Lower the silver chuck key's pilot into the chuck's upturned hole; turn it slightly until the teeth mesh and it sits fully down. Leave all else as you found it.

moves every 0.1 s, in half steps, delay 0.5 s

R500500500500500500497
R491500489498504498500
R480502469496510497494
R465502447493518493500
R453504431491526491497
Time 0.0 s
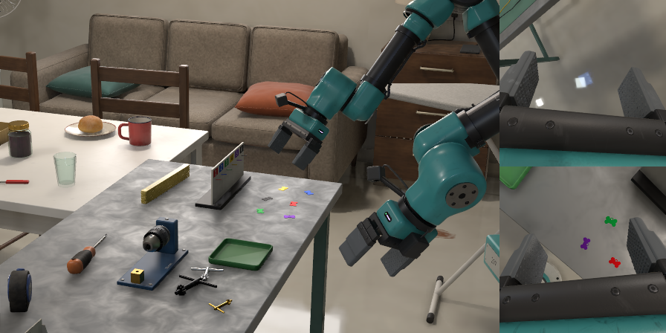C519 R525658716445579474447490584094 L552646553442580518574542553094

R448504424489530490500
R450504426489530490497
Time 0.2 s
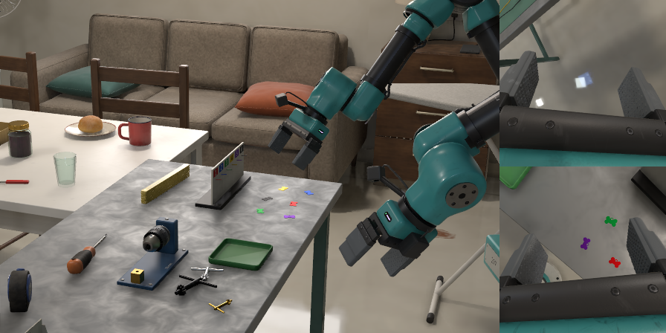C519 R525658716445579474447490584094 L552646553442580518574542553094

R453504429489532490500
R459506436489532490497
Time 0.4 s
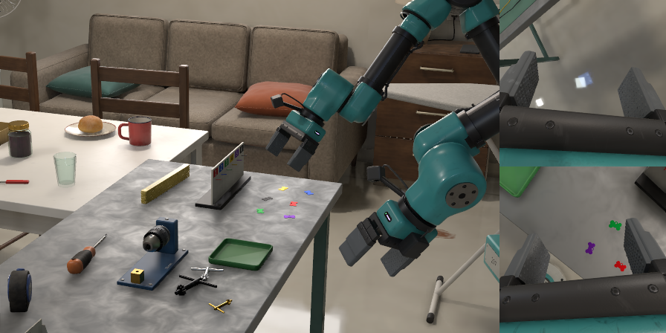C519 R523658713445580475450492586088 L552646553442580518574542553094

R460506442489532490500
R461506444489532490497
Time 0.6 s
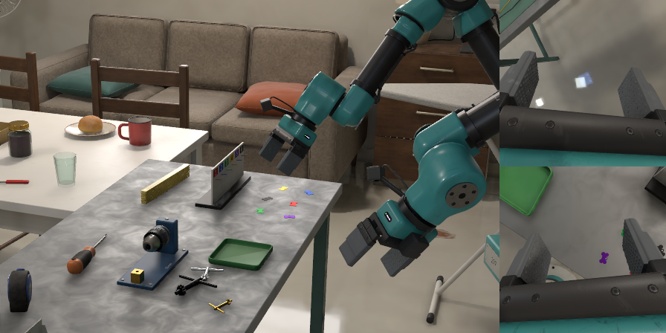C519 R516659703445581478461498592085 L552646553442580517574542553094

R465508447489532490500
R468508451489530490497
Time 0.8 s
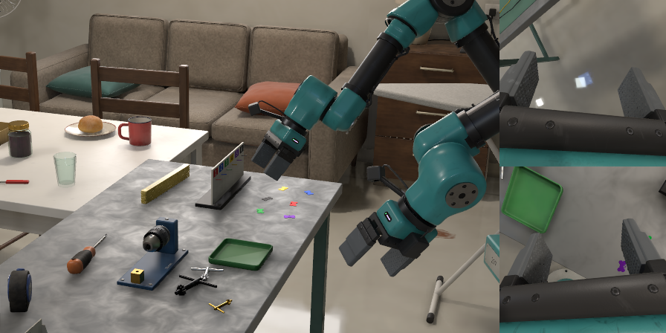C519 R511660695446582481472503596082 L552646553442580517574542553094

R470508453487530490500
R472508458487532490497
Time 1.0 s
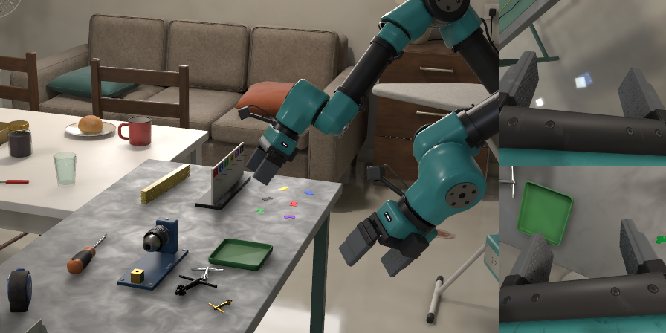C519 R506660688447583485484508598079 L552646553442580517574542553094

R473510460489532490500
R475510462489530490497
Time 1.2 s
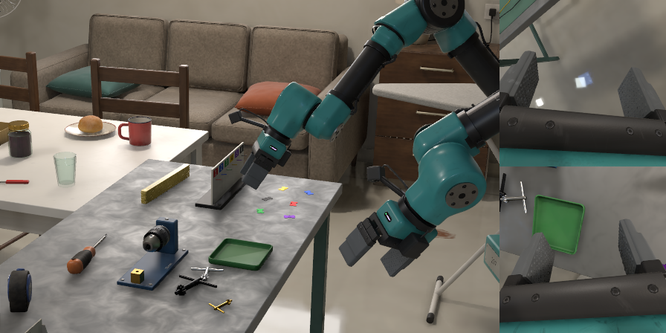C519 R503661684448585487494512599076 L552646553442580517574542553094

R479510465487530490500
R480510467487530490497
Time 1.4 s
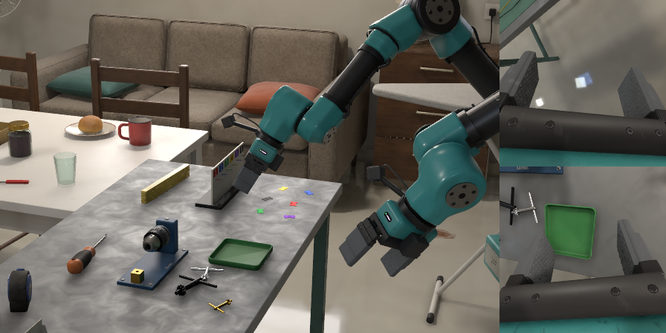C519 R499662677451586490509517598073 L552646553442580517574542553094

R480510467485530490500
R482512469486530488497
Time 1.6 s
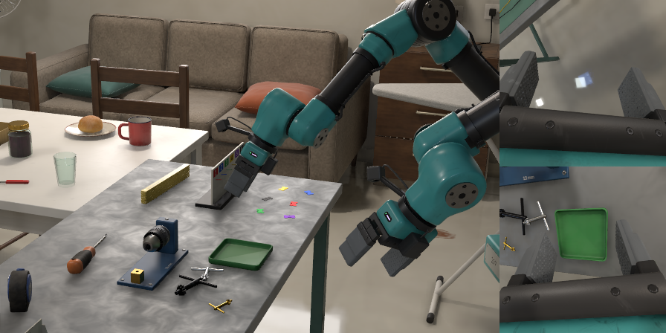C519 R495663673453588491522521595070 L552646553442580517574542553094

R484512471486530488500
R484512471486530488497
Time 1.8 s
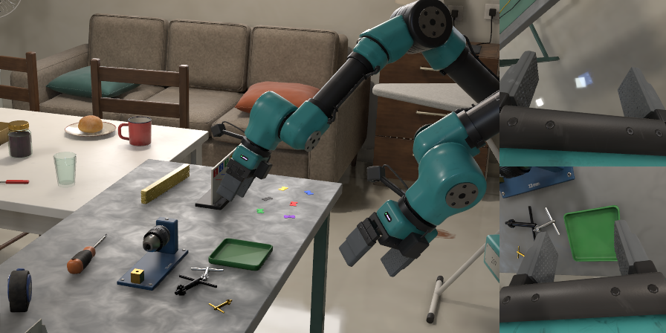C519 R493664669455589493534524591067 L552646553442580517574542553094

R485512476486528488500
R487512476486528488497
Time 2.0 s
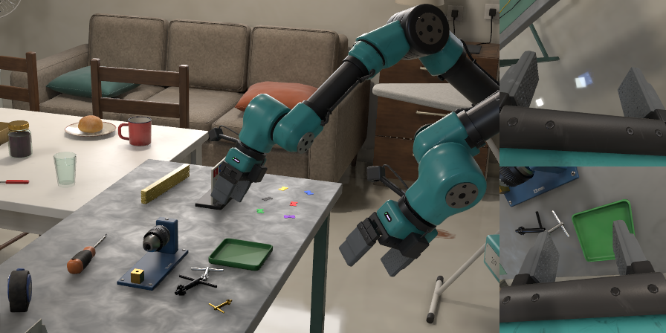C519 R491666665458590493545527585064 L552646553442580517574542553094

R489512478486528486500
R489514478486528486497
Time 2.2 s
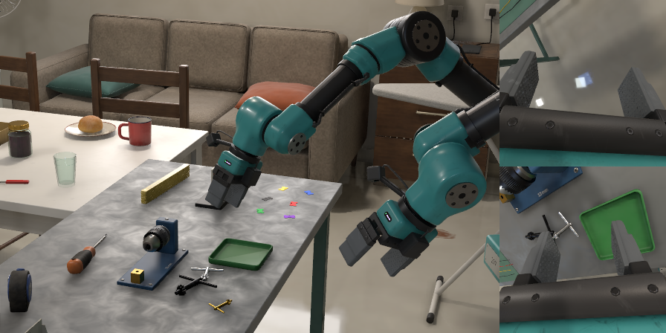C519 R489667663461592493553529580061 L552646553442580517574542553094

R489514480484528486500
R492514483484526486497
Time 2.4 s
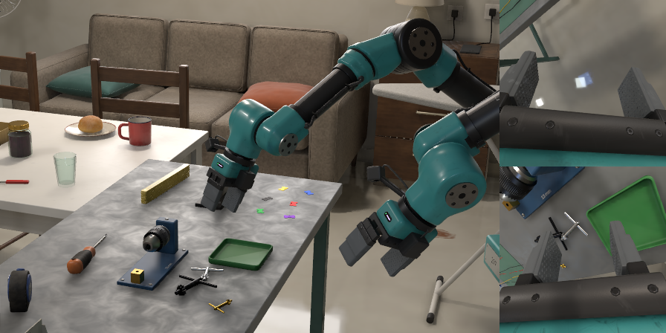C519 R487668659465593492566531569058 L552646553442580517574542553094

R492516485484526484500
R494514485484526484496
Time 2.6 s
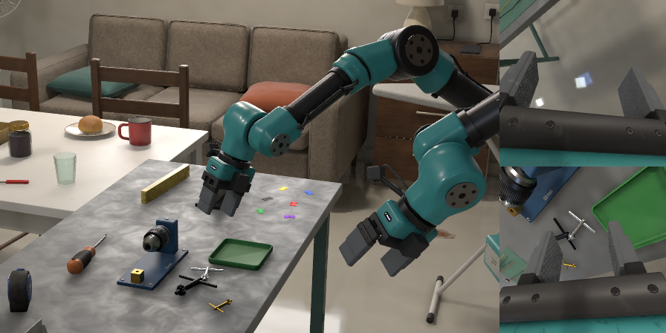C519 R486669657467594491572531562055 L552646553442580517574542553094

R494516487484526482500
R496514487482524481500
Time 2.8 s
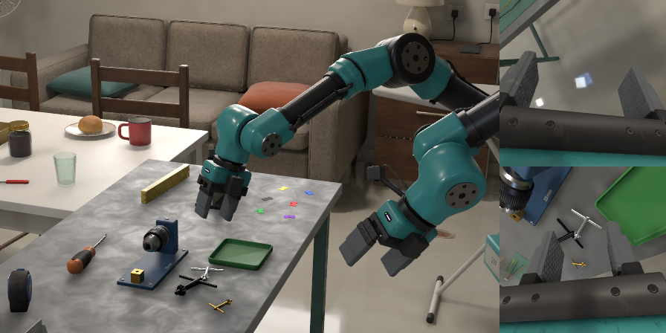C519 R484671654472595488582530549052 L552646553442580517574542553094

R496516487482524481500
R497514492482524481494
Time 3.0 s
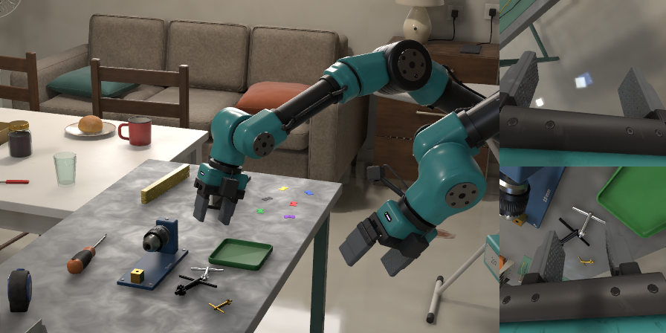C519 R484673652476596485588528539049 L552646553442580517574542553094

R499518494482524481500
R499518494483522479500
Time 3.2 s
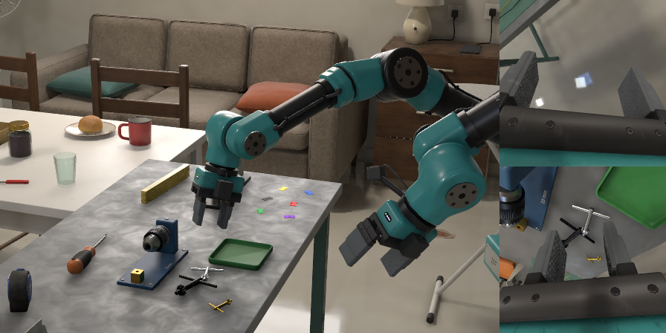C519 R483674651480596482592525531045 L552646553442580517574542553094

R501514494486518482497
R501510496490514486500
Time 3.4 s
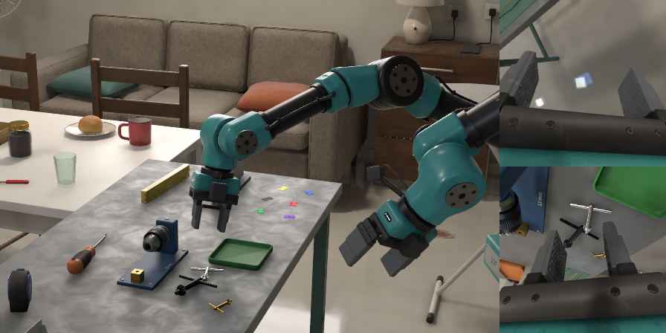C519 R482676649486596476597519518045 L552646553442580518574542553094

R500504498493508493500
hold
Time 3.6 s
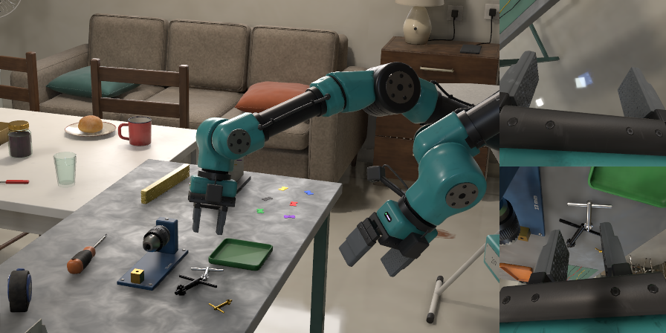C519 R482678648490595471599512507039 L552646553442580518574542553094

hold
R500500500500500500491
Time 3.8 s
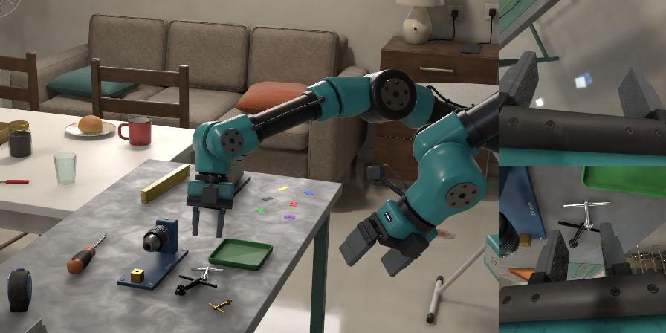C519 R482680647495594466600505499036 L552646553442580518574542553094

R499508492
R501518482
